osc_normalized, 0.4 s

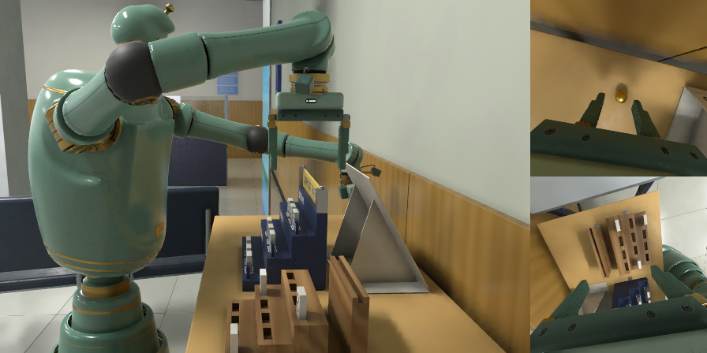R 547 -324 324, 0 0 -100, -98 -18 0, 108. L 686 326 56, 20 4 -98, 18 -98 0, 48. Base. Camera 580 -1152 441, -13 98 -17, 99 13 1

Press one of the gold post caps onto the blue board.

[0.000, 0.000, 0.000, 0.000, 0.000, 0.000, -0.97, 0.011, -0.032, 0.006, 0.000, 0.000, 0.000, 0.13, 0.000, 0.000, 0.000]
